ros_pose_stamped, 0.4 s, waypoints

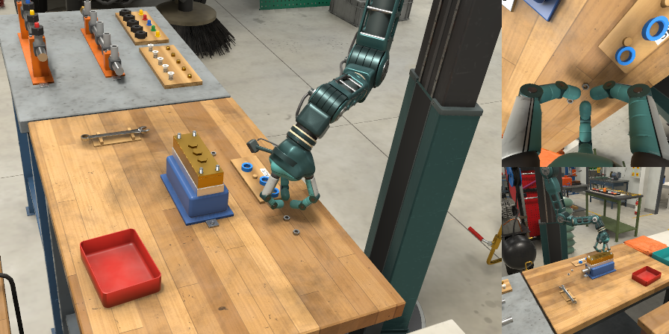R 332 322 39, 0 0 -100, -88 -48 0, 17, tips 0 -17 137, 15 8 136, -15 8 136. Base. Camera 582 1321 807, -14 -82 -55, -99 10 9
pose: {position: {x: 0.3322, y: 0.3219, z: 0.0387}, orientation: {x: 0.859, y: -0.512, z: 0.000, w: 0.001}}
gripper: {position: 0.0172}
thumb: {thumb_x: 0.0000, thumb_y: -0.0169, thumb_z: 0.1367}
index: {index_x: 0.0146, index_y: 0.0084, index_z: 0.1359}
middle: {middle_x: -0.0146, middle_y: 0.0084, middle_z: 0.1363}
base: {forward: 0.0000, left: 0.0000, turn_left: 0.000}

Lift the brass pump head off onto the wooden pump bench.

pose: {position: {x: 0.4321, y: 0.2664, z: 0.1252}, orientation: {x: 0.826, y: -0.564, z: -0.003, w: 0.002}}
gripper: {position: 0.0174}
index: {index_x: 0.0146, index_y: 0.0087, index_z: 0.1359}
middle: {middle_x: -0.0147, middle_y: 0.0089, middle_z: 0.1364}
base: {forward: -0.0001, left: 0.0000, turn_left: 0.000}
